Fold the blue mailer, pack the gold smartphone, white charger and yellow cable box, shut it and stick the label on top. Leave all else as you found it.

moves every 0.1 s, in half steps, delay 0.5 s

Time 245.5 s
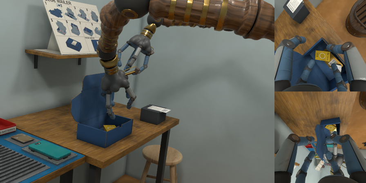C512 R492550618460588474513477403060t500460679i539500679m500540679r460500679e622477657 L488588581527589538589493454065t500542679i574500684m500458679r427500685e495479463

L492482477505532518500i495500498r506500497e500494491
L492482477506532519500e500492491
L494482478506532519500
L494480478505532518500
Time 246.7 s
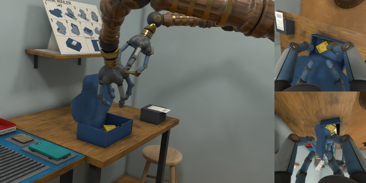C512 R492550618460588474513477403060t500460679i539500679m500540679r460500679e622477657 L484580571517592534549522415065t500542679i543500679m500458679r458500679e495474453

L492482477505532518500
L495482480505532518500
L494482478504530519500
L496482477505530518500
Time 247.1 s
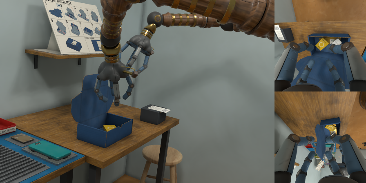C512 R492550618460588474513477403060t500460679i539500679m500540679r460500679e622477657 L482576566512593534522531408065t500542679i543500679m500458679r458500679e496470448

L493482476505532518500e503500473
L493484476505532518500e503498477
L494484478505530518500
L494484478505532518500
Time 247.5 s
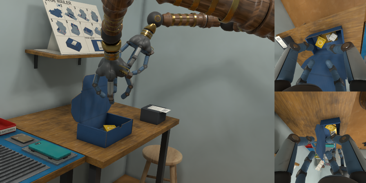C512 R492550618460588474513477403060t500460679i539500679m500540679r460500679e622477657 L480572561508593536495536407065t500542679i543500679m500458679r458500679e496468442

L492482477506532519500
L494482478506530519500
L496482477505530518500e505506472
L494482478505532518500e506504474
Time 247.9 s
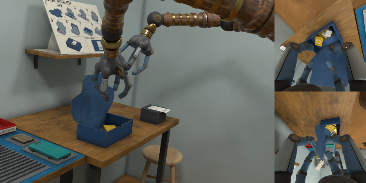C512 R492549618460588474513477403060t500460679i539500679m500540679r460500679e622477657 L478569557504592538468537413065t500542679i543500679m500458679r458500679e498466435

L494484478505532518500
L492484477505530518500
L491482475505530518500
L484480477504528516500
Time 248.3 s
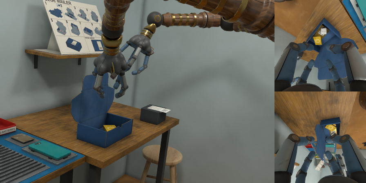C512 R492550618460588474513477403060t500460679i539500679m500540679r460500679e622477657 L476565552500591541443534425065t500542679i543500679m500458679r458500679e499467427

L463474475502520512500e504514482
L440468474501512506500e501512490
L422464471e498516497
L415462472e497518502
